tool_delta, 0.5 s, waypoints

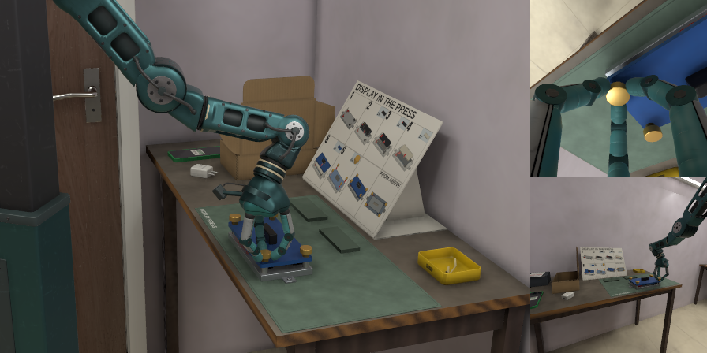R 14 672 1427, 3 100 3, 70 -4 71, 20, tips 0 -19 151, 15 9 152, -16 9 152. Base. Camera 731, 1 34 94, 100 -2 0

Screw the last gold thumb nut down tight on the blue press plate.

R499499499501495639485t500514494i483490490m519489489 B500500500
